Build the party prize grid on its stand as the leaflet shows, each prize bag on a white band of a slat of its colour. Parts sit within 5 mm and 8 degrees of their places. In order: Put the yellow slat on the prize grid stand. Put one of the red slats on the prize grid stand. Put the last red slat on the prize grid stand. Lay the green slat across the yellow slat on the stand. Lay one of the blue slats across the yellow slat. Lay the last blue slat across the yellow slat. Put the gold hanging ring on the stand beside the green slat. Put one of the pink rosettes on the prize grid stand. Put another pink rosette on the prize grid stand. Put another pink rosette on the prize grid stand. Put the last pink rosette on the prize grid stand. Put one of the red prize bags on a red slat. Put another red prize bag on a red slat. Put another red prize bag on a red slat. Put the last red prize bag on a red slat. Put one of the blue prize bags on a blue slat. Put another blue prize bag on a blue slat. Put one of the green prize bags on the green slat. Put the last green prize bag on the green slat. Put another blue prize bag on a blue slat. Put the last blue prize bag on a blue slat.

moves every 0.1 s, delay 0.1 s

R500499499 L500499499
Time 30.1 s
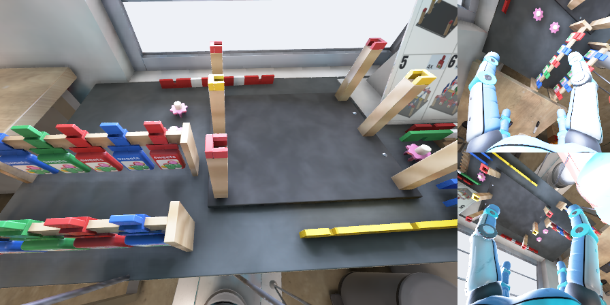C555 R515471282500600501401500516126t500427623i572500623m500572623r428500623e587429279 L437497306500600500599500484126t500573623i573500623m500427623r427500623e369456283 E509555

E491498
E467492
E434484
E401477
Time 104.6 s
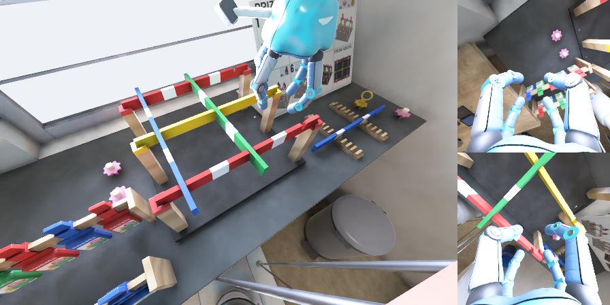C554 R524544310499600503584499554051t500468623i532500623m500532623r468500623e590461320 L408527279500600500570500572048t500531623i531500623m500469623r469500623e362470222 E480554

R557498518499524500500
R557497519499524500500
R556499518499524500500
R555503518499524500500
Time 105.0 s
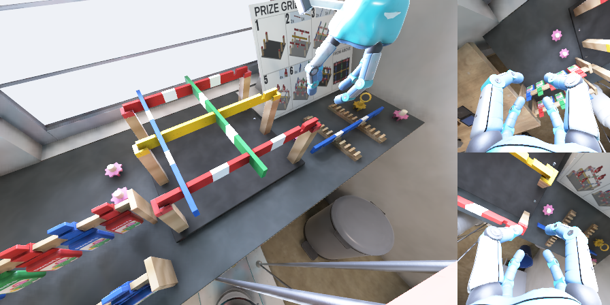C554 R549544318500600502598500521051t500468623i532500623m500532623r468500623e613457308 L408528279500600500570500572048t500531623i531500623m500469623r469500623e362471222 E480554

R552515517499523500500
R546527516499520500500
R535540513500515499500
R524549508500510499500e495519507
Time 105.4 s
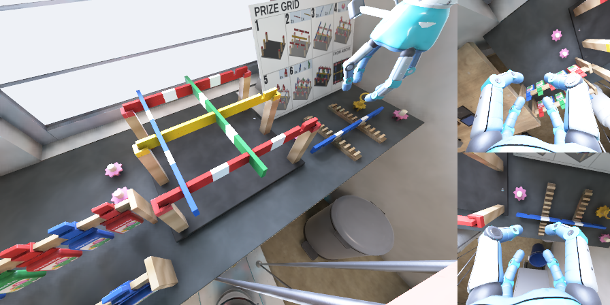C554 R571551325499600500599501487051t500468623i532500623m500532623r468500623e625457297 L408528279500600500570500572048t500531623i531500623m500469623r469500623e362471222 E480554

R513549504500505500500e491524511
R504542502500502500500e490524512
R501531500
R500520499
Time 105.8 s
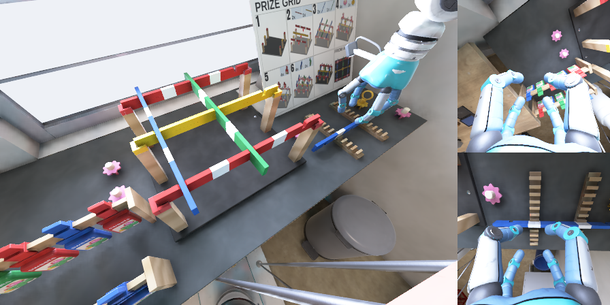C554 R578570327500600499597500478051t500468623i532500623m500532623r468500623e623464301 L408526279500600500570500572048t500531623i531500623m500469623r469500623e362470222 E480554

R500510499501500500500
R500504499
hold
hold
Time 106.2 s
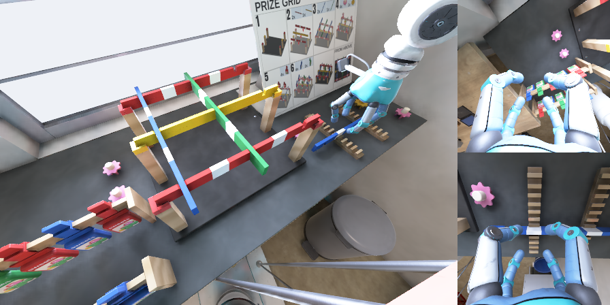C554 R578576327500600500597500478051t500468623i532500623m500532623r468500623e621468303 L408526279500600500570500572048t500531623i531500623m500469623r469500623e362470222 E480554

hold
R500501500t500505500i496500500m500495500r505500500
R501504500500501500500
R501508500t500505500i496500500m500495500
R501511500t500505500i496500500m500495500r505500500
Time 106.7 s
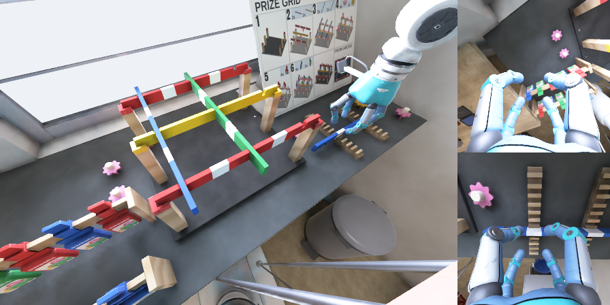C554 R578577327500600500597500477044t500471623i530500623m500529623r471500623e620469303 L408526279500600500570500572048t500531623i531500623m500469623r469500623e362470222 E480554

R500512499t500505500i496500500m500495500r505500500
R500512499t500505500i496500500m500495500r505500500
R501510500t500505500i496500500m500495500r505500500
R500508500t500505500i496500500m500495500r505500500
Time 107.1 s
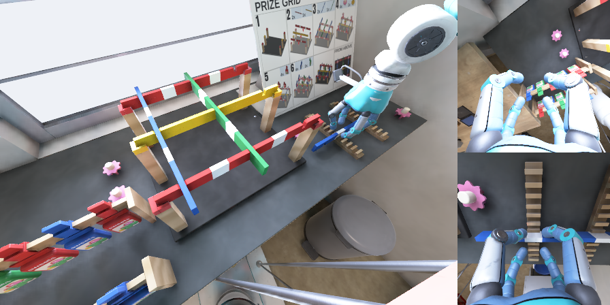C554 R579583327500600500597500477033t500477623i526500623m500524623r476500623e619473304 L408526279500600500570500572048t500531623i531500623m500469623r469500623e362470222 E480554

R500506500t500505500i496500500m500495500r505500500
R500504499t500505500i496500500m500495500r505500500
Rt500505500i496500500m500495500r505500500
Rt500505500i496500500m500495500r505500500
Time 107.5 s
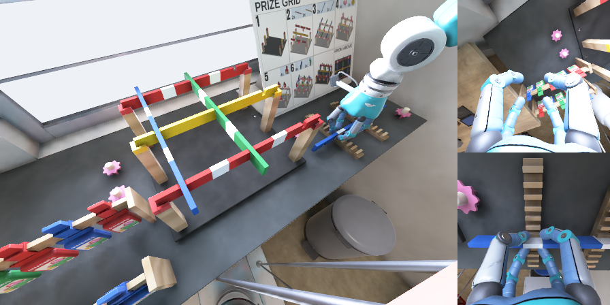C554 R579586327500600500597500477021t500484623i521500623m500518623r482500623e618475304 L408526279500600500570500572048t500531623i531500623m500469623r469500623e362470222 E480554

Rt500505500i495500500m500495500r505500500
Rt500505500i495500500m500494500r505500500
Rt500500499i495500500m500499499r500500499
Rt500499499i495500500r500500499
